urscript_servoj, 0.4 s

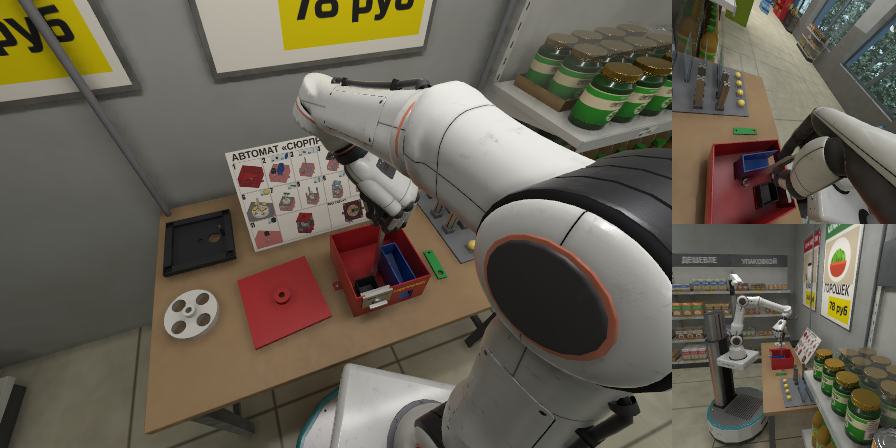R joints -35 7 103 -66 120 97, 446 147 230, -1 1 -100, -17 -99 -1, 5, tips 22 49 176, 22 87 179, 10 63 94, -14 58 84, -31 58 75. Torso joints 428. Base. Camera 16 173 722, 63 12 -77, 19 -98 0
servoj([-0.6192, 0.1156, 1.8064, -1.1434, 2.0948, 1.6948])
rq_move(246)
set_thumb([0.022, 0.049, 0.176])
set_index([0.022, 0.087, 0.179])
set_middle([0.010, 0.063, 0.094])
set_ring([-0.014, 0.058, 0.084])
set_little([-0.031, 0.058, 0.075])
set_torso([0.428])
set_base([0.000, 0.000, 0.0000])

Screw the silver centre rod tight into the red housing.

servoj([-0.6871, -0.1442, 2.0883, -1.1314, 1.5983, 1.4098])
rq_move(255)
set_thumb([0.021, 0.054, 0.177])
set_index([0.023, 0.077, 0.179])
set_middle([0.009, 0.062, 0.106])
set_ring([-0.015, 0.057, 0.094])
set_little([-0.030, 0.055, 0.085])
set_base([0.000, 0.000, 0.0001])
